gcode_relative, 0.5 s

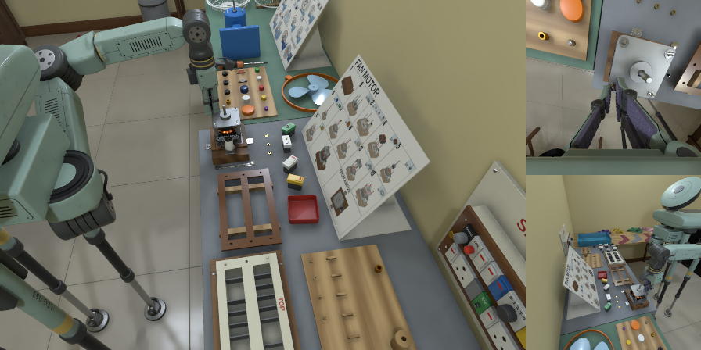R 507 377 131, 0 1 -100, 22 -98 -1, 7. Base. Camera 571 -477 770, 6 66 -75, 99 -14 -4

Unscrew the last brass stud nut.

G91 G1 X4.4 Y-4.2 Z0.1 A-0.2 B-0.1 C59.0 S4.8
